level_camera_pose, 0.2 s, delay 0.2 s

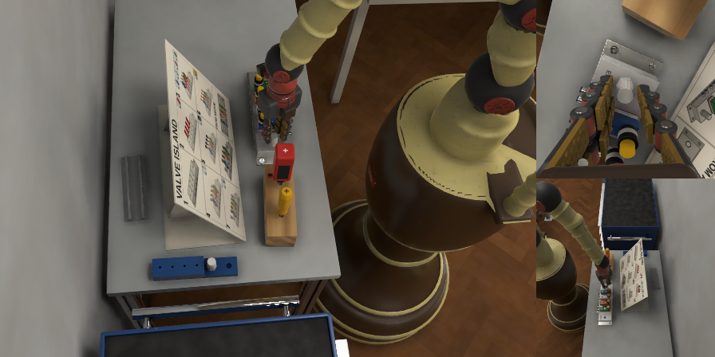R 99 1192 747, 0 100 -1, -85 0 -52, 27. Base. Camera 1280, 6 89 46, 100 -7 0
R525798437500600499415500448027 B500500500

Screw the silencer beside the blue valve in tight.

R525798437500600500442500419016
